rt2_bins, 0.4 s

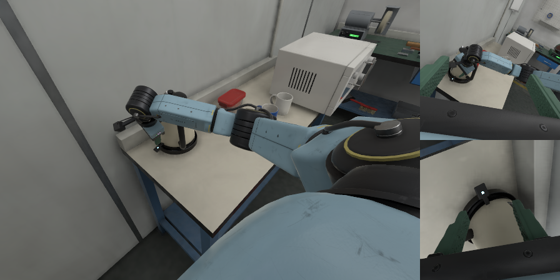R 604 -319 136, 39 -20 -90, 91 -3 41, 62. L 375 49 490, 34 -93 -11, -92 -36 17, 110. Camera 77 -61 605, 50 -54 -67, -74 -68 0

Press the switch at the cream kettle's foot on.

0 117 140 160 129 128 128 0 128 128 128 128 128 128 0
